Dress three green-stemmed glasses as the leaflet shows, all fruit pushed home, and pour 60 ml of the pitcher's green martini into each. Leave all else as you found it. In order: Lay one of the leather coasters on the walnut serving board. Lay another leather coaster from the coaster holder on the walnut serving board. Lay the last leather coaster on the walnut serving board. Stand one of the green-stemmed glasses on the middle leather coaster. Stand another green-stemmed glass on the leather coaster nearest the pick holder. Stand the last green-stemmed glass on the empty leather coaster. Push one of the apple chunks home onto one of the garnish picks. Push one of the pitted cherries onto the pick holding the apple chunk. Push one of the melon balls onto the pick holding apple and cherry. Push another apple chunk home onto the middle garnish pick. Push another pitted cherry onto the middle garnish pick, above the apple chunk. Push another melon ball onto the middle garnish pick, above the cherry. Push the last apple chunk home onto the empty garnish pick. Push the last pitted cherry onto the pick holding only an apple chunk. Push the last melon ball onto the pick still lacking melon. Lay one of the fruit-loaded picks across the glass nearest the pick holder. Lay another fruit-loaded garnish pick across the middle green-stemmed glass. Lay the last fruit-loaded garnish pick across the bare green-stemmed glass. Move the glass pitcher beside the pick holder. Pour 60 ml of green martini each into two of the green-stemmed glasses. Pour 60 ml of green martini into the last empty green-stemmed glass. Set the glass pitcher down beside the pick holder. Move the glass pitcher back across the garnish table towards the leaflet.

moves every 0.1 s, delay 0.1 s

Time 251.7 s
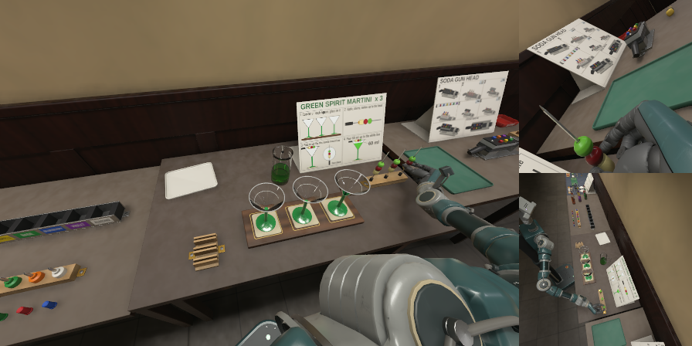C546 R652626381479526594598500522007t515531625i515564626m506544574r490540566l478539560e613577262 E462546

Rt501509497i502491497m500500497r500500497l501500497
Rt501511497i502490497
Rm500500497r500500497l501500497
Rm500500497r500500497l501500497
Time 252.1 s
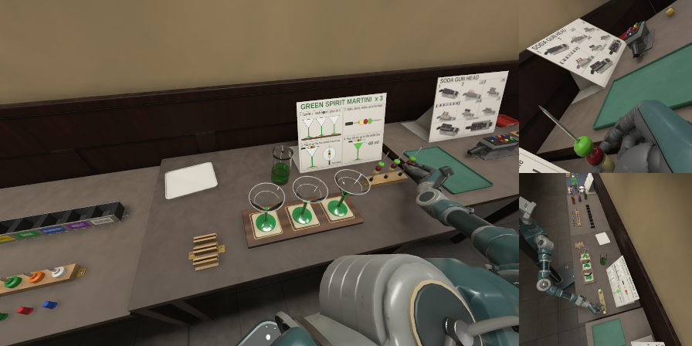C546 R652626381479526594598500522006t515532624i516562625m506544572r490540563l479539557e613577262 E462546

Rm500500497
Rm500500497r500500497l500500498
hold
R497498500m500500497r499501497l500501498
hold
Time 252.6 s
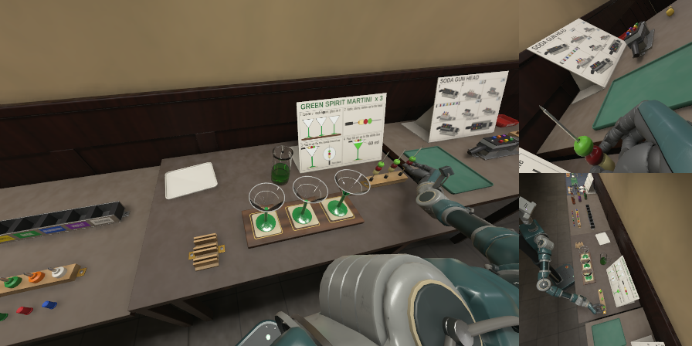C546 R651626381479526594598500522006t515533624i516562625m507544567r491540559l479539554e613577262 E462546

Rm500500497
Rm500500497r500501499l500501499
hold
R498498499
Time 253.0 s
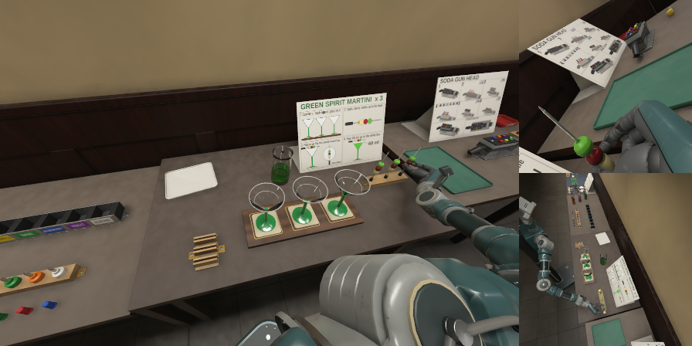C546 R651626381479526594598500522006t515533624i516562625m507544564r490541557l479540552e613576262 E462546

R498489499m500501499r500501499l500501499
R498478499
R498468498499500500500
R499464495497499500500
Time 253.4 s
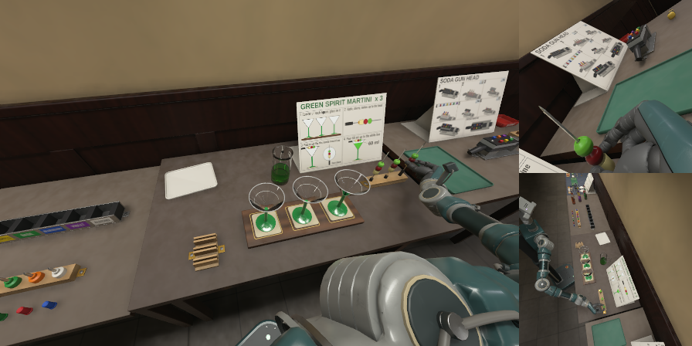C546 R651620381479526594598500522006t515533624i516562625m507545562r490542556l478542551e614573261 E462546

R500463490492498500500
R500464484488498500500
R499463482486497500500
R499463480485496500500
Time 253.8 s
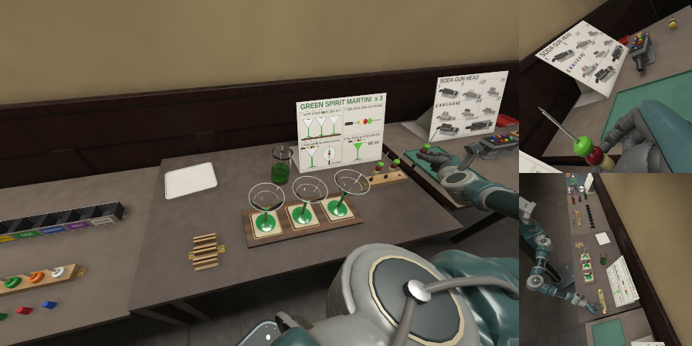C546 R652606376477538590597503524006t515533624i516562625m507545562r490542556l478542551e616552259 E462546

R498463480485496500500
R493465478484496499500
R487468478482496499500
R480473478481496500500
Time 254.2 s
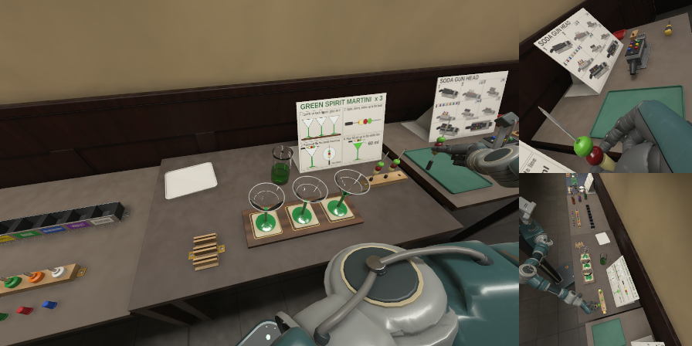C546 R650593367473557578596509528006t515533624i516562625m507545562r490542556l478542551e611524258 E462546

R475478479481496500500
R469484479481495500500e473460506
R468489479482495500500t502510497i500491497r500501499e476469503
R474494483486497500500e483480501
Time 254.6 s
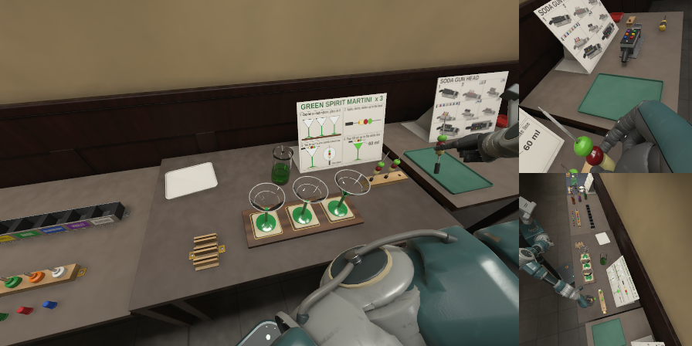C546 R640585357469575558594516530006t515533624i516562625m507545562r490542556l478542551e599502261 E462546

R481497489491498500500e490489501
R485498493493498500500e495494501
R485499493494498500500e494494501
R483499493494498501500e501501493
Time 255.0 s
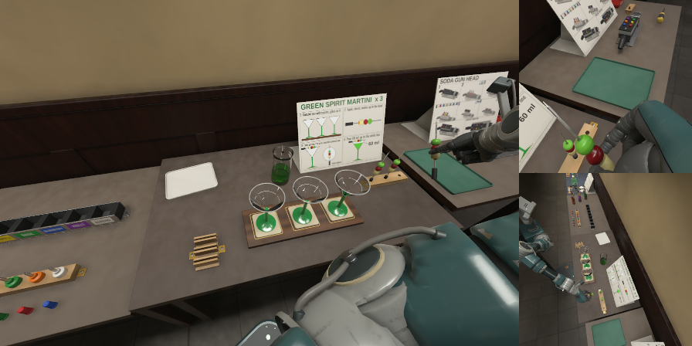C546 R632584352467582546593520530006t516533624i515562625m507545562r490543555l478542551e592494262 E462546

R482500492493498501500e516515477
R482499492492498500500e532534462
R482499491492499499500e529534467
R480499491492499499500e518524482
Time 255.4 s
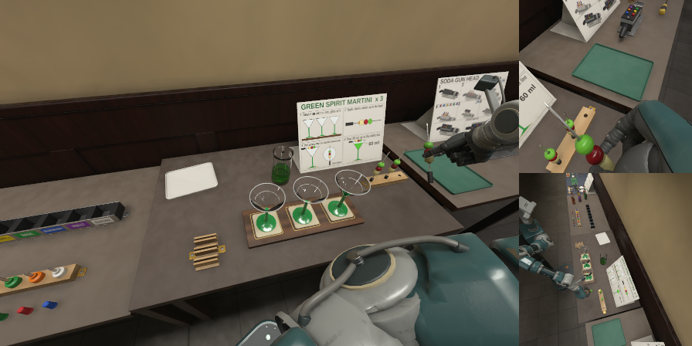C546 R625584349466586537592524530006t517533624i515562625m507545562r490543555l478542551e596498253 E462546

R475500491490498499500e509512494
R466501491486497500500e504505503
R458503490483496500500e502502510
R453505490481495500500e507509515
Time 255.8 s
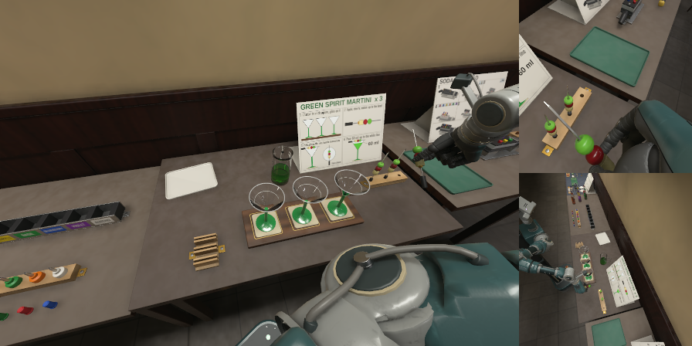C546 R614585344466591522592528528006t517533624i515562625m507545562r490543555l478542551e600504248 E462546

R453507492481495500500e514519520
R452509496481496500500t499510497e513519530
R452511499481496501500e505511541
R450513502481496501500e498505549
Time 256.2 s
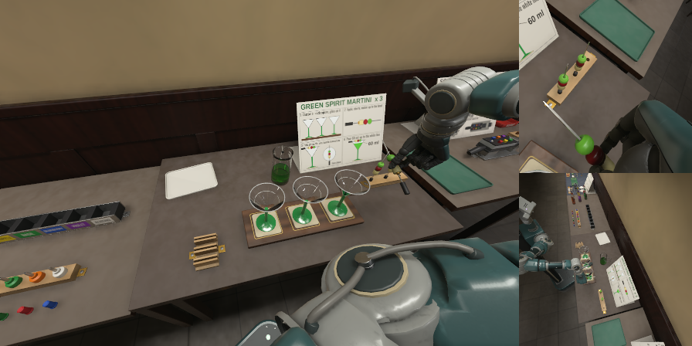C546 R596588341466594495591534525006t516533624i515562625m507545562r490543555l478542551e604508255 E462546

R450514503481496500500e496507552
R456513503483496500500e495510549
R465511502487497501500
R480506501492498501500
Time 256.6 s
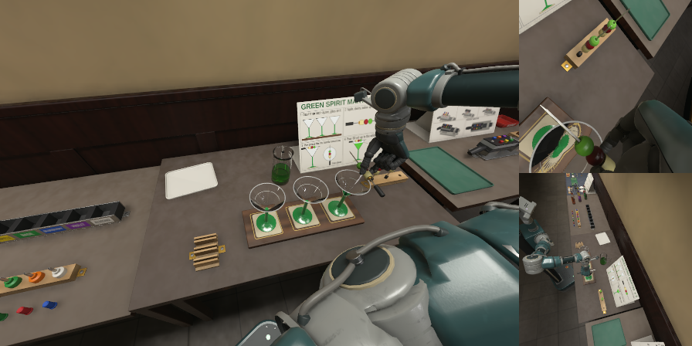C546 R578593340467590470589539521006t515533624i515562625m507545562r490543555l478542551e603510274 E462546

hold
R499499498
hold
R499499499
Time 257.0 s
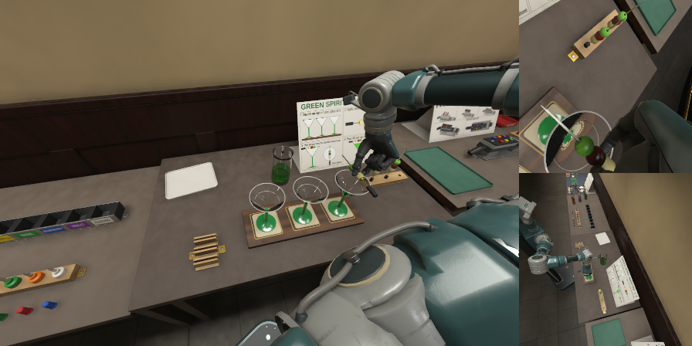C546 R574594340467588466589541520006t515533624i515562625m507545562r490543555l478542551e602512280 E462546

hold
R499504499
R500512498
R501516498
R501515498
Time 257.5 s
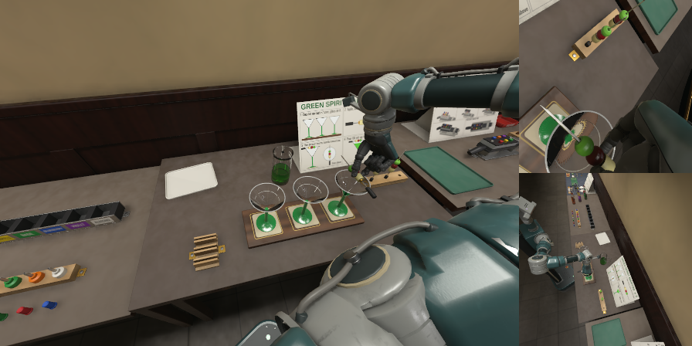C546 R574596340467588466589541520006t515533624i515562625m507545562r490543555l478542551e602513281 E462546

R500511499
R499508498
R499505499
hold
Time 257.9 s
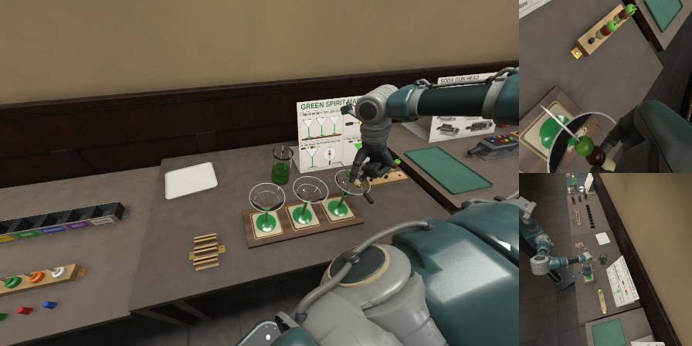C546 R575601340467588466589541520006t515533624i515562625m507545562r490543555l478542551e602514282 E462546

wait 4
R500500499
hold
hold
Rt501509497i501492498
Rt501504499i501496499
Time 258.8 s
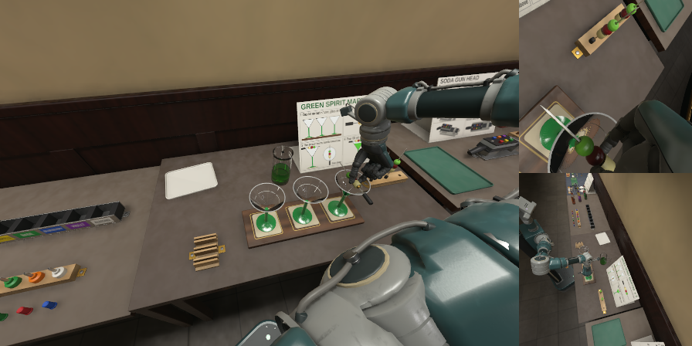C546 R575602340467588466589541520006t515533624i515562625m507545562r490543555l478542551e602514282 E462546

Rt500499500i500501500
hold
Rt500498500i500501500
Rt500498500i500502500
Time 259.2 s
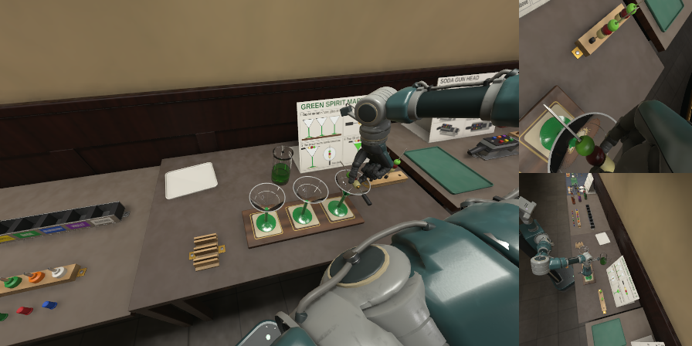C546 R575602340467588466589541520008t515531624i515564625m507545562r490543555l478542551e602514282 E462546

Rt500497500i500503500
Rt500494500i500505500m500499505r500499502l500499501
Rt500494500m500498507r500498506l501498506
Rm500498508r500498504l500499504
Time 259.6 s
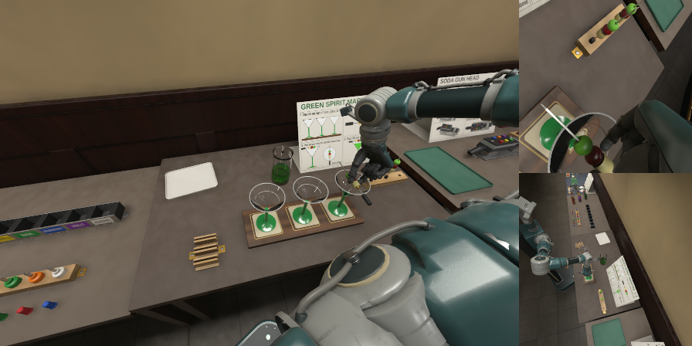C546 R575602340467588466589541520014t515527624i515568625m507544565r490542557l478541551e602514282 E462546

Rm500500506r500498506l500499503
Rm500501505r500499505l500500502
Rm500500502
Rm500500502
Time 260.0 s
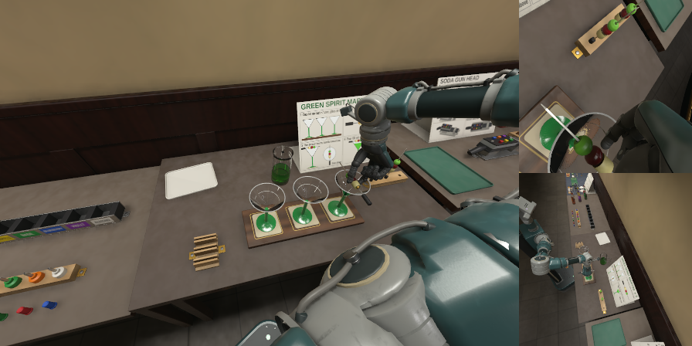C546 R575602340467588466589541520018t515524624i515570625m507543573r490540564l478540556e602514282 E462546

Rr500500501l500500502
hold
R500492498r500500501
R500479498t500498500i500502500l501500501
R503470500502500500500l501499501
R508469501505500501500t500498500
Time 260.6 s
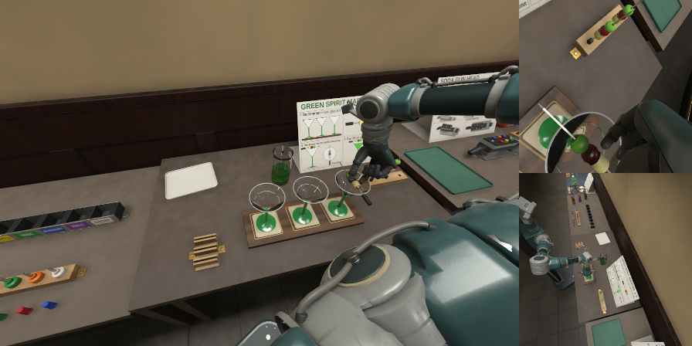C546 R575599340467588466589541520018t515523624i515570625m507543574r490540566l478540559e602513281 E462546

R519478504509500502500
R531489506514499504500
R540496508517499505500
R543499508519499505500
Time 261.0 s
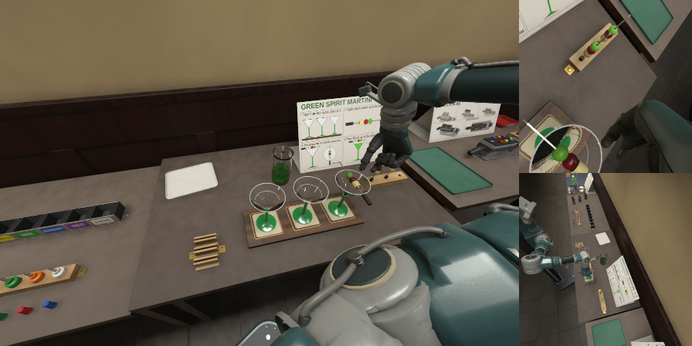C546 R582590342464590476588541525021t515522624i515572625m507543574r490540566l479539559e604510271 E462546

R542499508520499505500
R541500508520499505500
R541500509519500504500
R541500509519500504500
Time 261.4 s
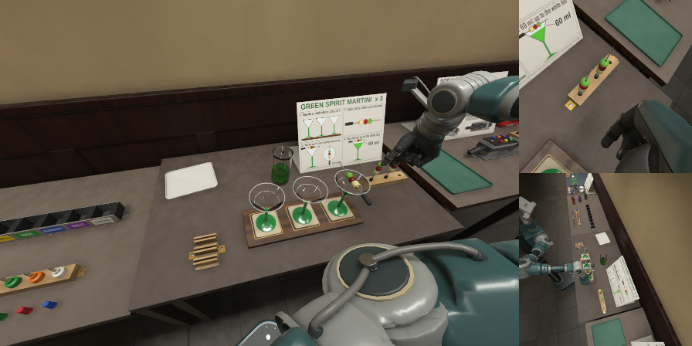C546 R599590347457590500584540538021t515522624i515572625m507543574r490540566l479539559e608515256 E462546

R540501510519499505500
R540502509520499505500
R539504509519500505500
R537506508519500504500
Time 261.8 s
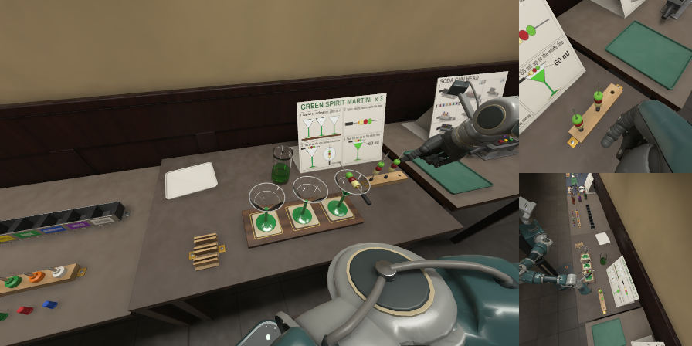C546 R616590352450583523580534549021t515522624i515572625m507543574r490540566l479539559e612527246 E462546

R535509509519499505500
R534511508520499505500
R531515508519500505500
R529519507519500504500
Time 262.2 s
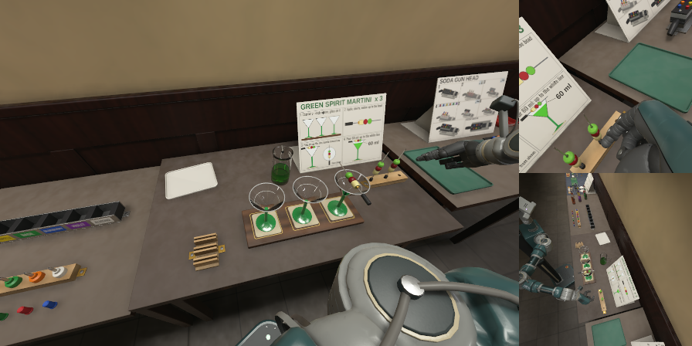C546 R631593357444570544577526558021t515522624i515572625m507543574r490540566l479539559e615547241 E462546

R526524506519500504500
R522529505519499505500
R518535504519499505500
R516540504519499505500
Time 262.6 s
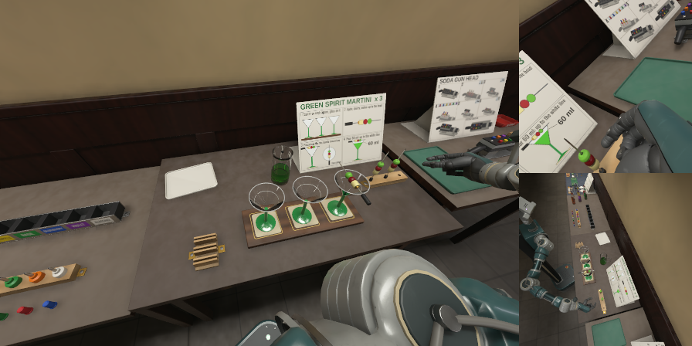C546 R643602360439552560575515564021t515522624i515572625m507543574r490540566l479539559e614573242 E462546

R511542505518500505500
R506540508516500504500
R497532512512500502500
R488523517506500501500
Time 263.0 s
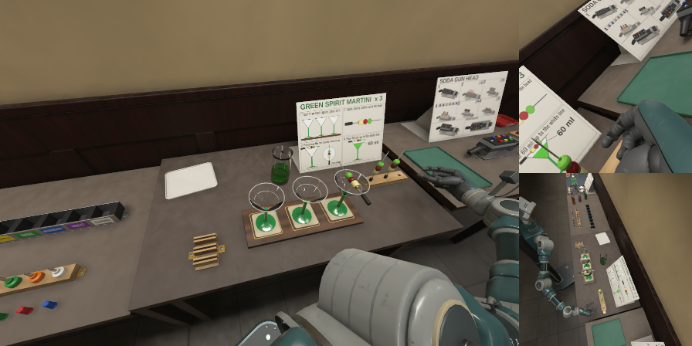C546 R648618363435530570574503567021t515522624i515572625m507543574r490540566l479539559e604599253 E462546

R487513514
R492505507
hold
R499499499
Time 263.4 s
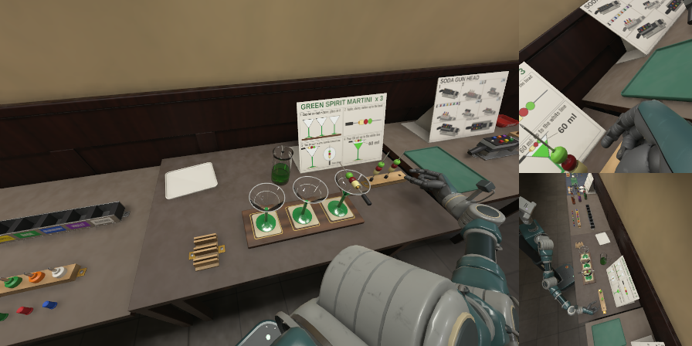C546 R645624368435526571574500568021t515522624i515572625m507543574r490540566l479539559e600604259 E462546

hold
R495501504
R488502511
R483503517
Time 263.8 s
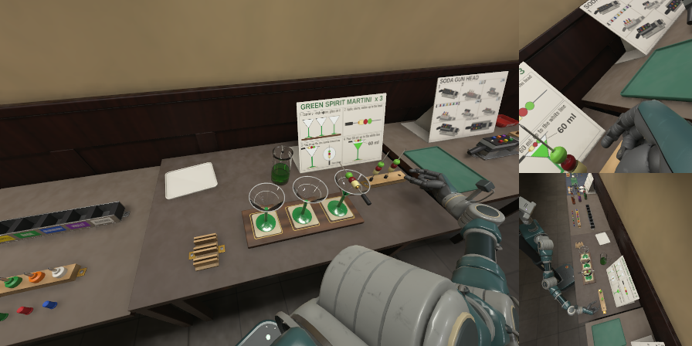C546 R644624368435526571574501567021t515522624i515572625m507543574r490540566l479539559e600604259 E462546

R481503519i500501500
R482501518t500505500i500497500
R484500515
R488499510
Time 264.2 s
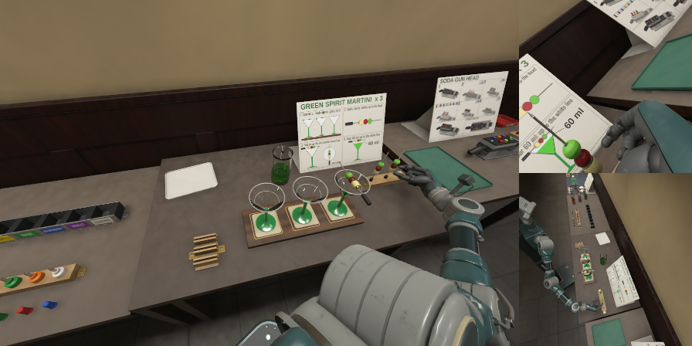C546 R638626375435526571574501567020t515522624i515572625m507543574r490540566l479539559e598606262 E462546

R494499505t500503500i500497500
Rt500503500i500497500
Rt500503500i500497500
Rt500503500i500497500
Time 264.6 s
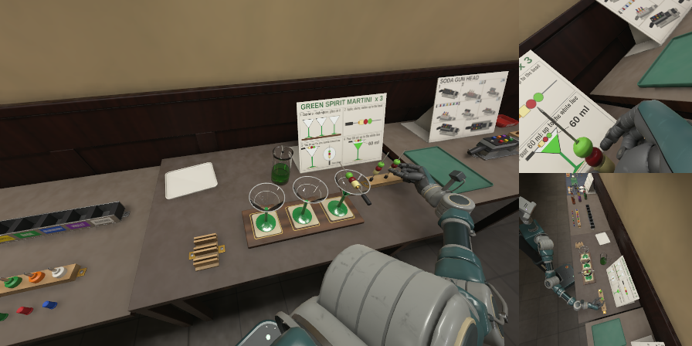C546 R635626378435526571574501567013t515528624i516568625m507543574r490540566l479539559e598607263 E462546

Rt500503500i500497500
Rt500503500i500497500
Rt500503500i500497500
Rt500499500i499500500
Rt500504499i500496499m500500499r500500499
